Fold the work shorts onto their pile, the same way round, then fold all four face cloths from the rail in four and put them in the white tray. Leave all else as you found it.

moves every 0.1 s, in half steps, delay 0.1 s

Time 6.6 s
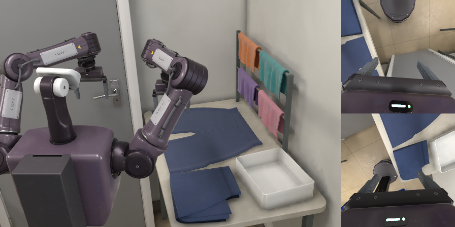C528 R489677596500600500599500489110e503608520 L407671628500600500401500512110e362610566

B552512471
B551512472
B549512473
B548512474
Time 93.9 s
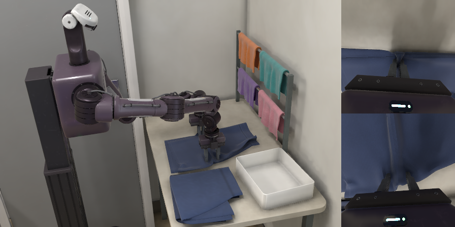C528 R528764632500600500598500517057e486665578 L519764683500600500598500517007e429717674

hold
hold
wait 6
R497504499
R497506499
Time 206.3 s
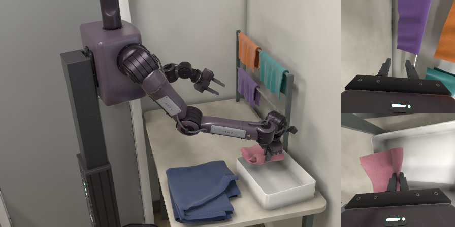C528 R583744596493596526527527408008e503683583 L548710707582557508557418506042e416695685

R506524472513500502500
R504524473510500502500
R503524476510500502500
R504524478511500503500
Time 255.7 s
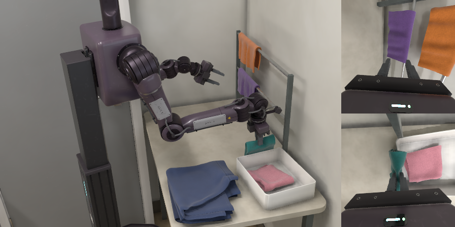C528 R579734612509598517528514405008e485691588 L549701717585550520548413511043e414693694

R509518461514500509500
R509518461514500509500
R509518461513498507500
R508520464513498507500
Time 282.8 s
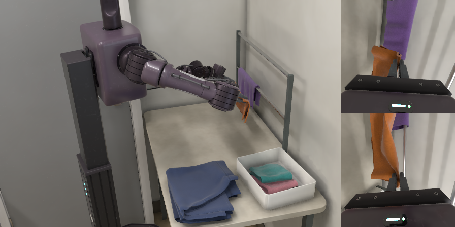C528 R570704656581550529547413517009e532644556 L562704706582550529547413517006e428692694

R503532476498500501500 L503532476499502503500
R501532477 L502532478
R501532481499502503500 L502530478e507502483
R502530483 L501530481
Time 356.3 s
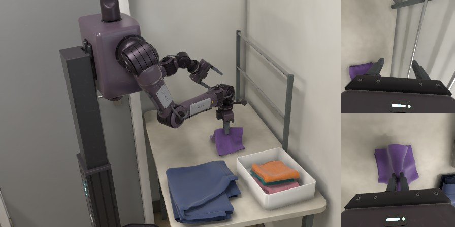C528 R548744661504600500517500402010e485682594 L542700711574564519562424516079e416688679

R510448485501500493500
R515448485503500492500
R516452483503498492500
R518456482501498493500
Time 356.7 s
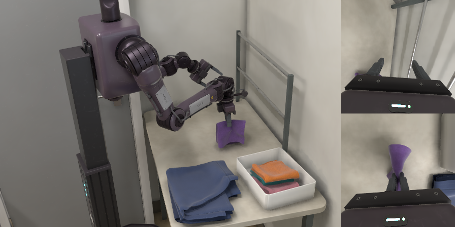C528 R552733658509600502518500402010e485683590 L542700711574564519562424516079e416688679

R518460482501498493500
R518466479501498493500
R518470475501498493500
R519472472499496494500
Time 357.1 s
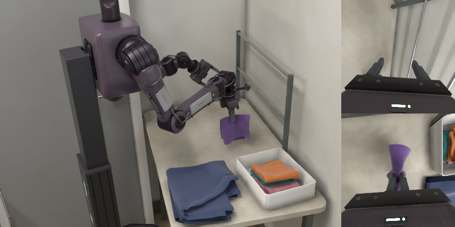C528 R556725654515599502519500402010e486683587 L542700711574564519562424516079e416688679

R520474469500496496500
R522474468502498495500
R523476467500498496500
R524480465500496496500
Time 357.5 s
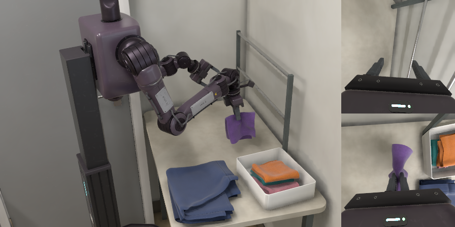C528 R561720647518598503521499402010e486684584 L542700711574564519562423516079e416688679

R522482464500496496500
R521484462499498494500
R522486464500498496500
R521488466500496496500
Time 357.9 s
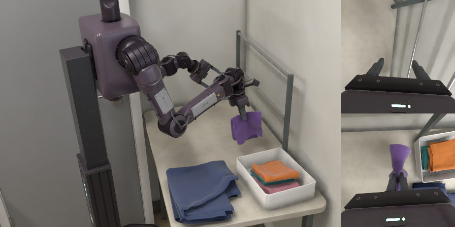C528 R567716639522598503523498403010e486684581 L542700711574564519562423516079e416688679

R520492469500498496500
R520494469500498496500
R516494471
R514496475501498497500
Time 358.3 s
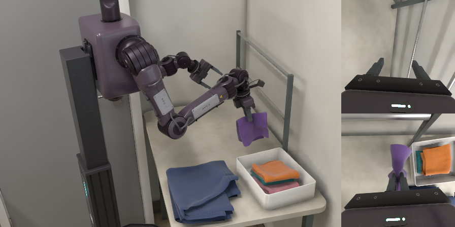C528 R571715632524597504525497403010e486684580 L542700711574564519562424516079e416688679

R506498486
R500498496
hold
hold
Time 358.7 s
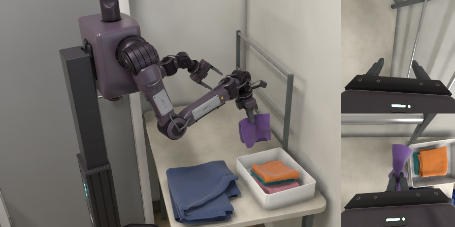C528 R572715631525597504525498403010e486684579 L542700711574564519562423516079e416688679

R497498499
hold
hold
hold
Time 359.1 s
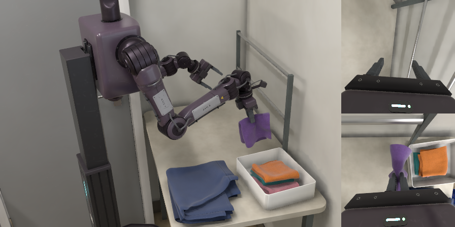C528 R572715631525597504525498403010e486684579 L542700711574564519562424516079e416688679

hold
hold
hold
hold
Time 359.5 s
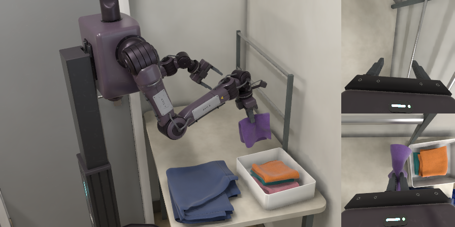C528 R572715631525597504525498403010e486684579 L542700711574564519562424516079e416688679

hold
hold
hold
hold
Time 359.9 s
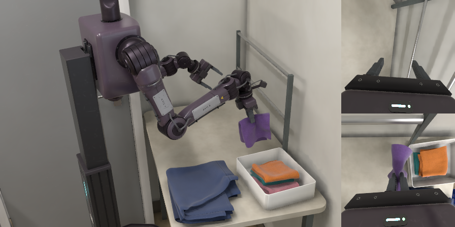C528 R572715631525597504525498403010e486684579 L542700711574564519562424516079e416688679

hold
hold
hold
hold
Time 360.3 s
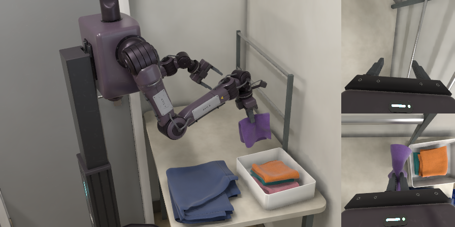C528 R572715631525597504525498403010e486684579 L542700711574564519562424516079e416688679

hold
hold
R501498486
R507498471
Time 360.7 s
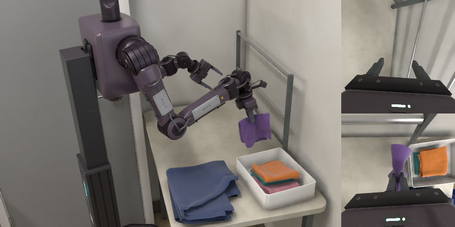C528 R573715630525597504525497403010e485685579 L542700711574564519562424516079e416688679

R509498466
R509498466500498500500
R512498462
R511498460
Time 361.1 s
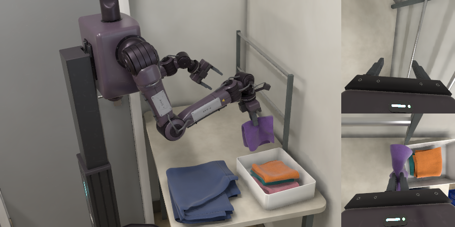C528 R575715622524597504526498403010e484685578 L542700711574564519562424516079e416688679

R510498459
R512498458
R512498455498498501500
R512498455
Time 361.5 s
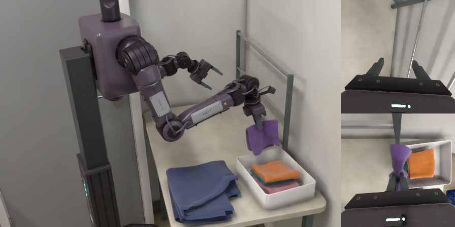C528 R578715612524597504526497404010e484685578 L542700711574564519562423516079e416688679

R514498454
R513498452499498498500
R512498451
R512498451
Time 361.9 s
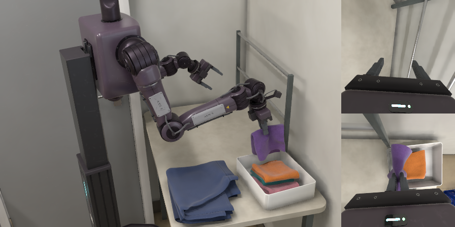C528 R582715602524597504527497404010e484685578 L542700711574564519562424516079e416688679

R514498450500498500500
R514498450498498501500
R514498450
R513498448497498499500
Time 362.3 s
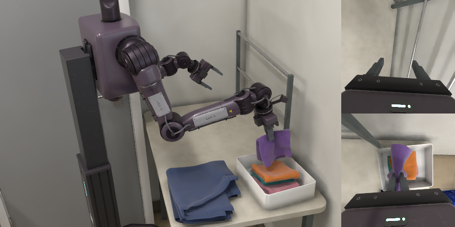C528 R586715591524597503528497404010e486685577 L542700711574564519562424516079e416688679

R514498445496498500500
R515500442
R515502442496500502500
R513502443496500500500
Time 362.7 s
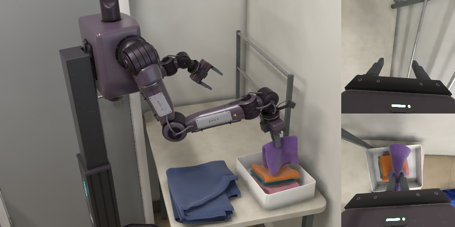C528 R589715578523597501529495404010e489684575 L542700711574564519562423516079e416688679

R511504449496500500500
R511506456
R507506462496498500500
R505508470494498501500
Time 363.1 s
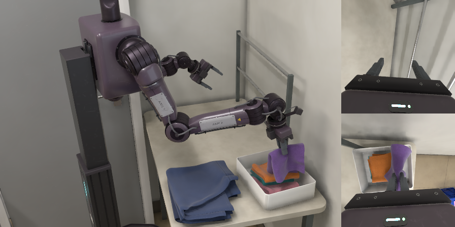C528 R592717568522597499529492405010e492683572 L542700711574564519562424516079e416688679

R503514476493500504500
R503520480495502503500
R504522486495502503500
R501522493493500504500
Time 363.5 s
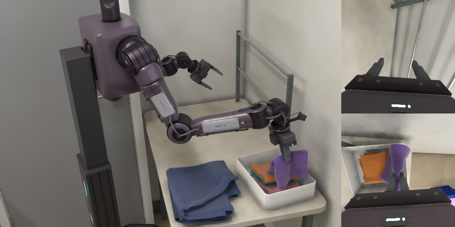C528 R594722563520598494529489405009e494682568 L542700711574564519562424516079e416688679

R496516502492500502495
R491514514491500500500
R488512524491502500500
R486510534491502500500
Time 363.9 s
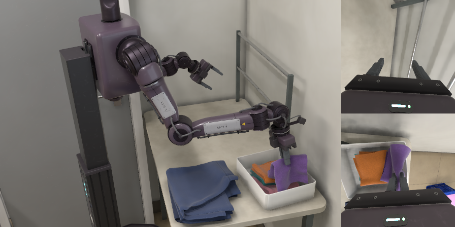C528 R593726565518597487529482406009e493681564 L542700711574564519562424516079e416688679

R486510541491500500500
R485510544491500500500
R484510542491502500500
R485510540489502501500
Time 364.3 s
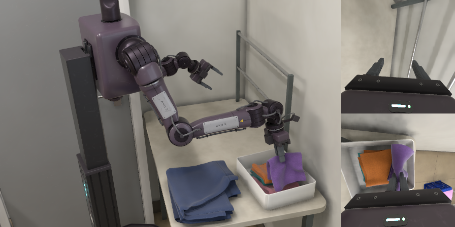C528 R590728575518596480528476407008e493681562 L542700711574564519562424516079e416688679

R486512537489500501500
R488512533490500498500
R489514531490500498500
R491514530489502501500
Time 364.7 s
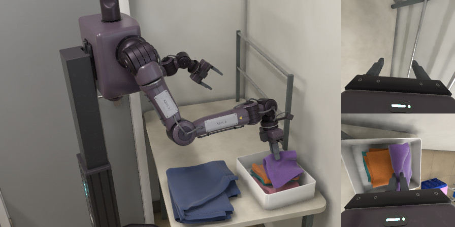C528 R588732582518595473528469409008e495680561 L542700711574564519562424516079e416688679

R490514528489502501500
R490514528488500499500
R489514526490500498500
R491514525491502500500
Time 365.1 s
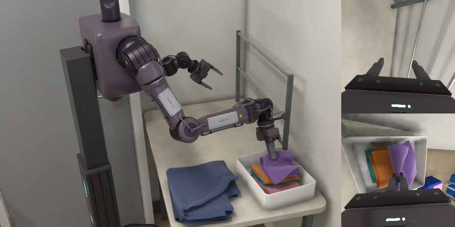C528 R586736588517592465527461412008e498679562 L542700711574564519562424516079e416688679

R490514523491502500500
R492512523491500500500
R491512521491500500500
R492510520491500500500
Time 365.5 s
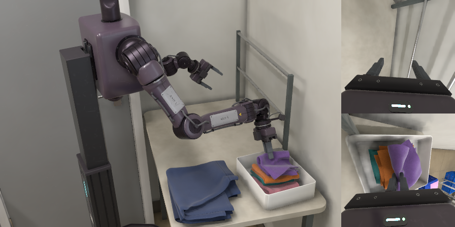C528 R585739593517590459526456414008e501677565 L542700711574564519562424516079e416688679

R491510518491500500500
R491510518
R493510517496500500500
R494506514494502501500
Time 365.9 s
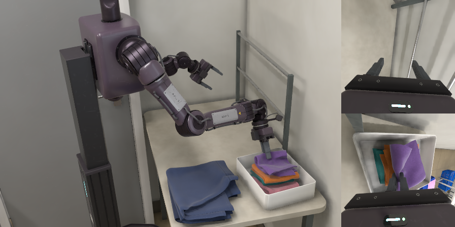C528 R584742597516588455527452416008e504676568 L542700711574564519562424516079e416688679

R493506513493502499500
R493506513495500498500
R495506512496500500500
R494504510496500500500
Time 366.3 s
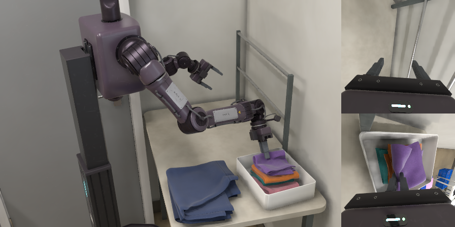C528 R583744600516586451526449418008e506675571 L542700711574564519562424516079e416688679

R496504509496500500500
R495504507
R496502505498500501500
hold
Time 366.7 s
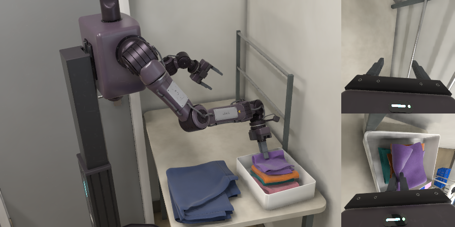C528 R582745602515585449526447419008e506674573 L542700711574564519562424516079e416688679

hold
hold
R497498499499500498524
hold
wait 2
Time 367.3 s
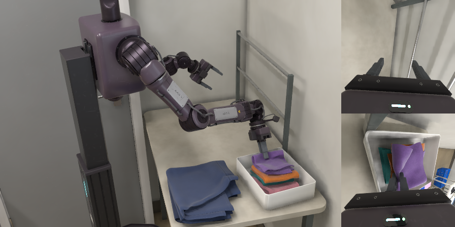C528 R582745602516585449526447419015e506674573 L542700711574564519562424516079e416688679

hold
hold
hold
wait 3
Re514490504
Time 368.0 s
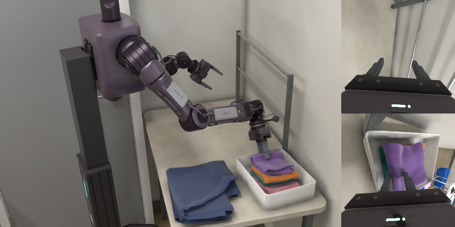C528 R582745602516585449526447420032e507674573 L542700711574564519562424516079e416688679

hold
Re515488508
Re519486510
Re520484512
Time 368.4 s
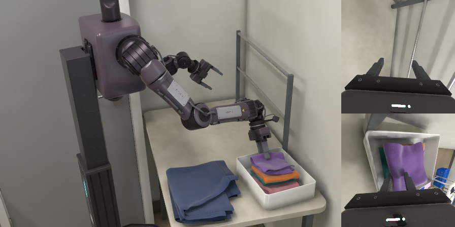C528 R582745602516584449526446420032e509672573 L542700711574564519562424516079e416688679

Re519484515
Re522480516
Re524478519
R498498501501500502500e524476519
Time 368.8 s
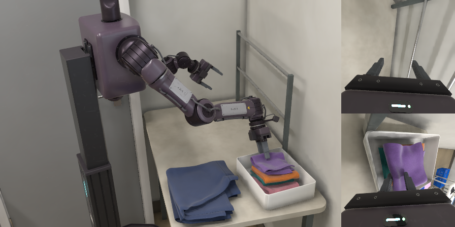C528 R582745602516584449526446420032e513669575 L542700711574564519562423516079e416688679

Re525474521
Re527472522
R496496500e527470522
Re526468523
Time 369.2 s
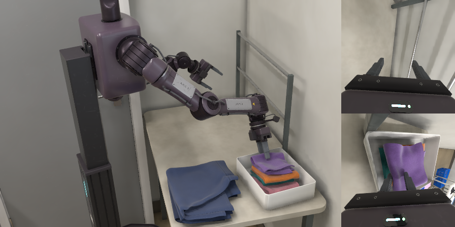C528 R582745602516585449526447419032e518663579 L542701711574564519562424516079e416688679

Re525466525
Re523468526
Re520468526
Re517470527
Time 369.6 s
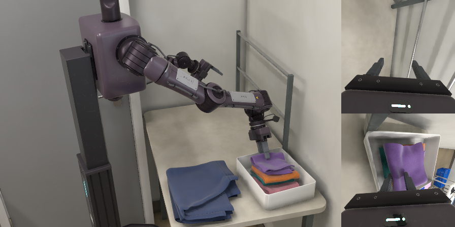C528 R582745602515585449526447419032e523657583 L542700711574564519562424516079e416688679

Re513472529
Re510476528
Re509476529
R496498500e507478530
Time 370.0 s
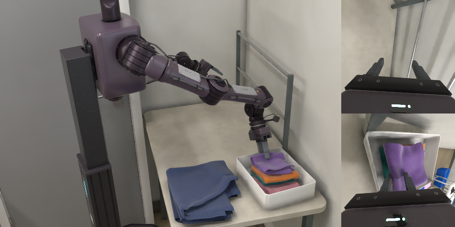C528 R582745602515585449526447419032e526652587 L542700711574564519562424516079e416688679

Re504480529
Re501482529
R496492505503500501500
R494488510507500501500
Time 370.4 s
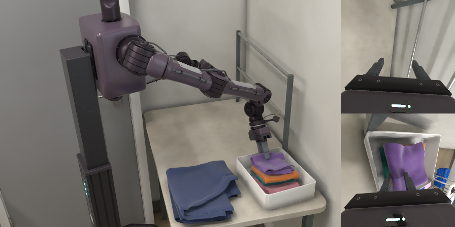C528 R583745603515585450526447419032e527648591 L542700711574564519562424516079e416688679

R493486513511500499500
R493484517512498498500
R492482523513498500500
R490480528515498499500
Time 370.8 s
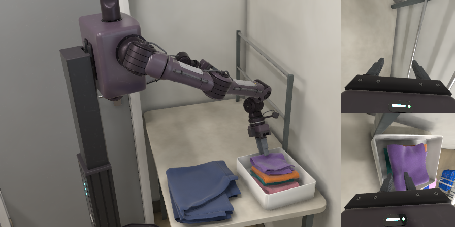C528 R582742607516589458527455415032e529647583 L542700711574564519562424516079e416688679

R493476529514498497500
R492474524516498496500e512484471
R492470515516498496500
R491466500514496497500
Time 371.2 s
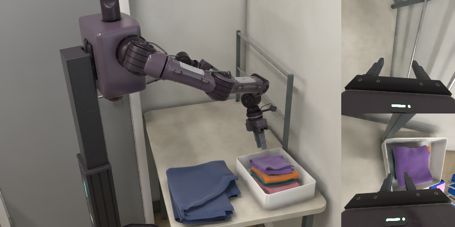C528 R580736612519593469527465410032e531644575 L542701711574564519562424516079e416688679

R488462490512496498500
R484458486512496498500e502482440
R480456483514494497500e503470437
R477458483512494496500e502464440
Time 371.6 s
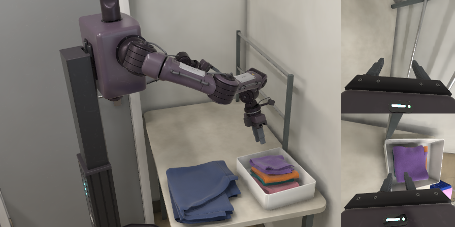C528 R577727609522595480530473408032e532640560 L542700711574564519562423516079e416688679

R478462484510496497500e502464452
R478464484506496499500e500468462
R480464483504496498500e500464466
R479466482504496498500e499464469
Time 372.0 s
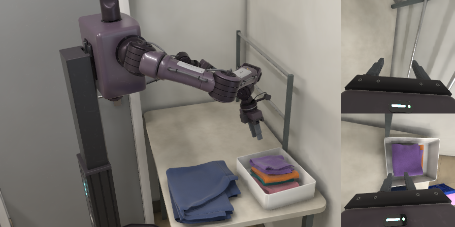C528 R573719606525596486533478408032e532632549 L542700711574564519562424516079e416688679

R479468482504496498500e497466468
R478472480504496498500e495468473
R481474481504496498500e493472474
R481476481504496498500e491478473
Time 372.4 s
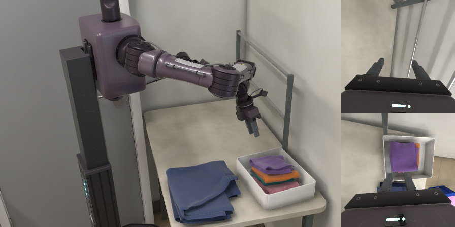C528 R569713601527596489535480409032e530624542 L542700711574564519562423516079e416688679

R482478482
R483480484502498499500
R484482486502498499500
R484484486502498499500
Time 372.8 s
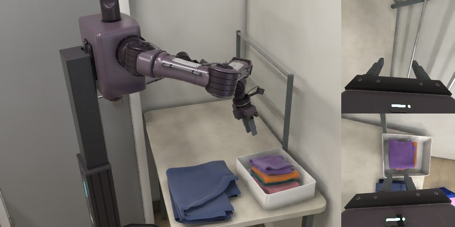C528 R566709597528596492537481409032e528622535 L542700711574564519562424516079e416688679

R489490492502498499500
hold
hold
hold
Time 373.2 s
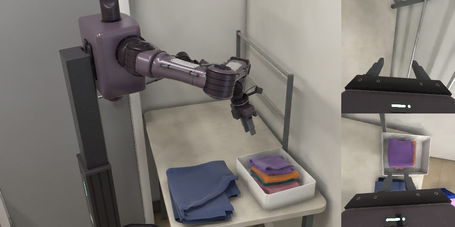C528 R565708596528596493537482409032e526621533 L542700711574564519562424516079e416688679

hold
R487494498500500500540 L493496499499500498530
R478490493502498499540 L490494498
R473488492502496499540 L487494498
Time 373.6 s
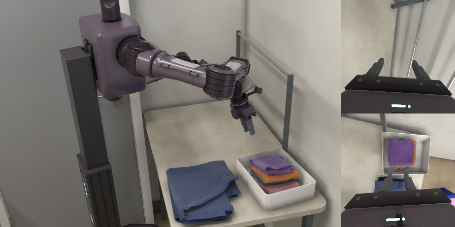C528 R563707596529596493538482409032e525621532 L541700711574564519562423516082e415688679

R471488493502496499540 L485492497
R469486492502498499540 L485492497
R466484491503498501540 L485492497
R463484490504496500535 L484490495
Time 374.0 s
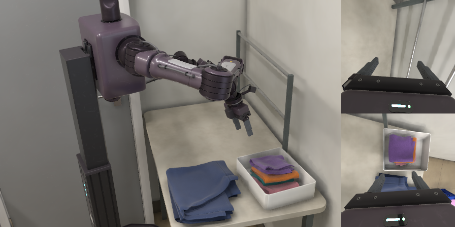C528 R557705593529596496540484410090e522620527 L539698710574564519562423516109e413688678

R462484488504496498500 L484490495
R459484487502496499500 L482490496
R458482488503496501500 L482488496e494500489
R460482489503496501500 L482490496
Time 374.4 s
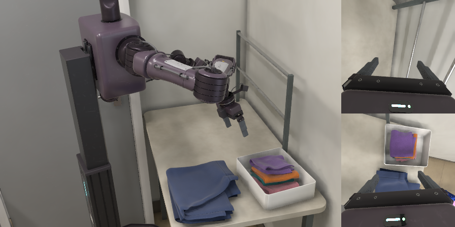C528 R548701591530596499543486411110e517618521 L535696709574564519562423516109e410688677

R462484488503496501500 L484490495
R462484488504496500500 L484490495
R463486490504496498500 L484490495
R466486491502496499500 L485492497
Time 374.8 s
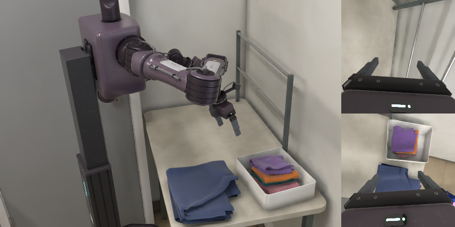C528 R540698588530595503546488412110e511617515 L532694707574564519562423516109e408688676

R471488493503496501500 L486492499
R475490495 L488494499
R478490496500498500500 L490496498
R487494498
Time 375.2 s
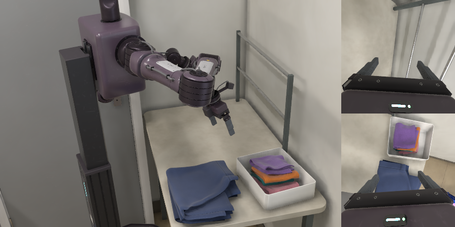C528 R535696586530595505548489413110e507616512 L530693707574564519562423516109e406688675

L496498500
hold
hold
hold
